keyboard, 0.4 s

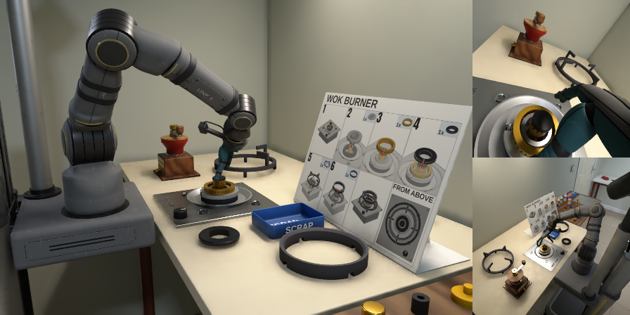R -46 277 1007, -31 95 4, 11 -1 99, 81, tips 13 -22 98, 17 99 100, 4 101 99. Base. Camera 1222, 0 23 97, 100 1 0

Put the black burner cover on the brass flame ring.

> d6 r10 s83 k3 l6 thumb 0 0 -2 index 0 1 -1
